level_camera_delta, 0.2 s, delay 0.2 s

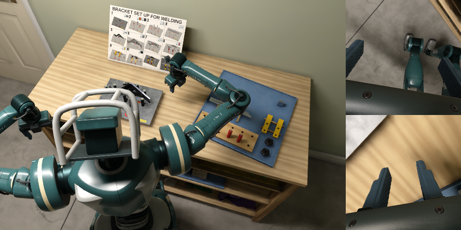R 25 1078 858, -3 99 13, 71 -7 70, 38. L -531 1044 581, 0 100 0, 96 0 29, 110. Base. Camera 1200, 1 84 54, 100 -1 0

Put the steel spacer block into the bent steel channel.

R619503492505532499500 L500500500500500500500
